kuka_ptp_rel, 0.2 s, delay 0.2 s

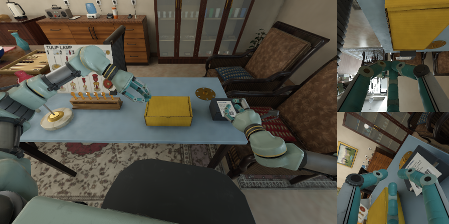R joints 63 60 -90 137 5 -80 -65, 533 -218 157, 97 18 -16, -16 -3 -99, 22, tips 0 -19 146, 17 9 146, -17 9 147. L joints 74 56 -63 102 -88 83 51, 487 164 192, 5 -73 -68, 84 40 -36, 0, tips 0 5 145, 5 -6 147, -9 -4 148. Torso joints 264. Base. Head 9 47. Camera 94 4 543, 67 11 -73, 16 -99 -1

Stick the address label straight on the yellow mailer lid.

R: PTP_REL {A1 -0.02, A2 0.55, A3 -0.05, A4 -0.20, A5 -0.53, A6 0.93, A7 0.18}
R: GRIP(22.4)
L: PTP_REL {A1 0.27, A2 -0.42, A3 -0.13, A4 0.34, A5 -0.43, A6 -0.15, A7 0.90}
SET_base({forward -1.9, left 0.5, turn_left 0.04})
